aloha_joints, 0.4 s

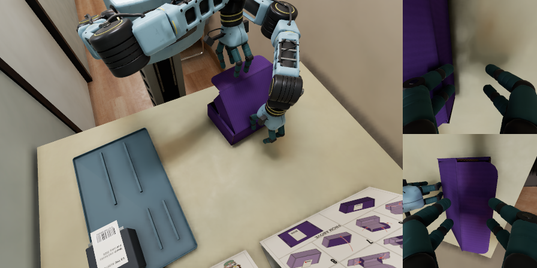R joints 114 6 -85 102 100 -95 -79, 370 61 230, 26 -3 -97, -96 9 -26, 55, tips 19 -35 131, 19 35 131, -19 35 131, -19 -35 131. L joints 84 13 -81 64 81 -94 -135, 560 53 79, 0 0 -100, 100 -9 0, 46, tips 19 30 131, 19 -32 131, -19 -32 131, -19 30 132. Torso joints 641. Base. Camera 716 -313 706, -40 26 -88, 60 80 -3
[1.462, 0.221, -1.416, 1.116, 1.414, -1.641, -2.351, 0.41, 0.019, 0.030, 0.131, 0.019, -0.032, 0.131, -0.019, -0.032, 0.131, -0.019, 0.030, 0.132, 1.987, 0.108, -1.491, 1.780, 1.741, -1.658, -1.372, 0.49, 0.019, -0.035, 0.131, 0.019, 0.035, 0.131, -0.019, 0.035, 0.131, -0.019, -0.035, 0.131, 0.641, 0.000, 0.000, 0.000]

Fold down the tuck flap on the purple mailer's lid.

[1.461, 0.222, -1.416, 1.120, 1.413, -1.640, -2.349, 0.40, 0.019, 0.030, 0.131, 0.019, -0.031, 0.131, -0.019, -0.031, 0.131, -0.019, 0.030, 0.132, 1.953, 0.114, -1.477, 1.651, 1.783, -1.686, -1.486, 0.49, 0.019, -0.036, 0.131, 0.019, 0.035, 0.131, -0.019, 0.034, 0.132, -0.019, -0.035, 0.131, 0.641, 0.000, 0.000, 0.000]
